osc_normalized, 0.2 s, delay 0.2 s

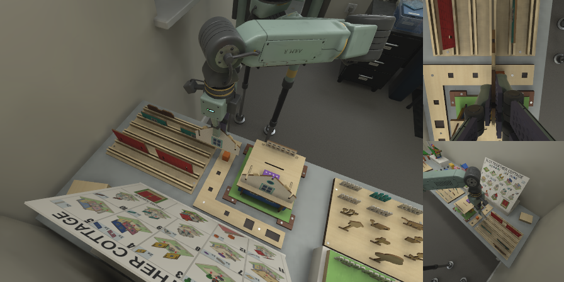R 693 20 167, 0 0 -100, -100 1 0, 3. Base. Camera 1004 153 621, -50 -24 -83, -43 90 -1

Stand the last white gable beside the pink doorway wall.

[-0.014, 0.298, 0.030, 0.000, 0.000, 0.000, 1.00, 0.000, 0.000, 0.000]
